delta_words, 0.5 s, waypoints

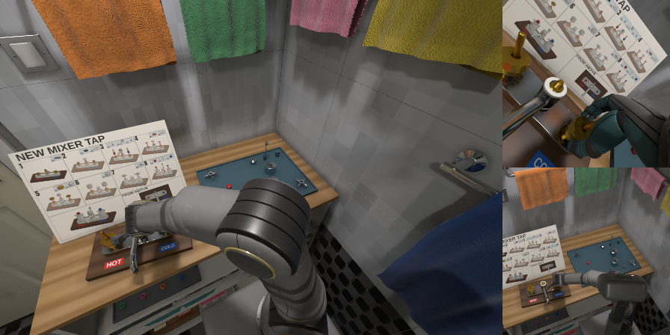R -272 554 325, 0 100 0, -33 0 95, 41, tips 14 13 105, 20 66 106, 6 66 105. Base. Camera 623, 0 69 72, 100 0 0

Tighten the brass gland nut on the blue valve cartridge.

R up 1 ccw 41 open 1t500499500i500499500m500500500 B500500500
